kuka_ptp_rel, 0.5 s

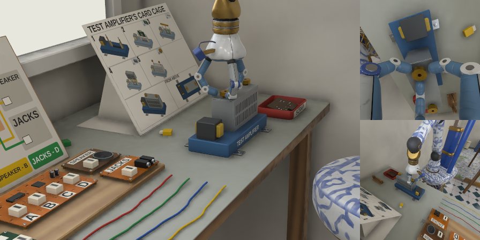R joints -4 13 16 106 -4 61 49, 452 128 112, 1 0 -100, 89 -45 1, 34, tips 0 -25 132, 22 12 132, -21 13 132. Torso joints 406. Camera -462 1105 503, 70 -64 -32, -68 -73 -2

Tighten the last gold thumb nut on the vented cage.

PTP_REL {A1 6.64, A2 0.81, A3 8.00, A4 -0.39, A5 -2.20, A6 0.52, A7 -62.07}
GRIP(33.0)
